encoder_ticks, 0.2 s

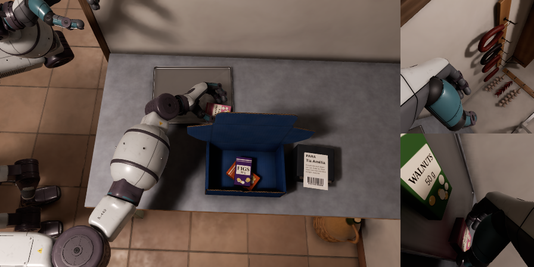R joints 123 19 -95 79 34 -46 10, 1001 71 27, 66 -32 -68, 48 88 6, 62, tips 18 13 153, 30 94 154, 6 97 155. L joints 86 29 -10 142 14 -89 108, 681 180 465, 78 -63 -3, -62 -76 -21, 40, tips 21 -28 153, 30 -88 154, 6 -88 154. Torso joints 270. Base. Camera 833 -385 1044, 8 34 -94, 98 -21 1
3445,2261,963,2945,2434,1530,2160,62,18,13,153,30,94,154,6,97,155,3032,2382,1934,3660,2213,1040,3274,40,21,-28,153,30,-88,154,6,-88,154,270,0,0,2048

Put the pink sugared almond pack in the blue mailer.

3442,2261,964,2944,2430,1534,2164,39,22,26,152,30,89,153,6,95,154,3032,2382,1935,3659,2213,1041,3274,40,21,-28,153,30,-89,155,6,-89,154,270,0,0,2048
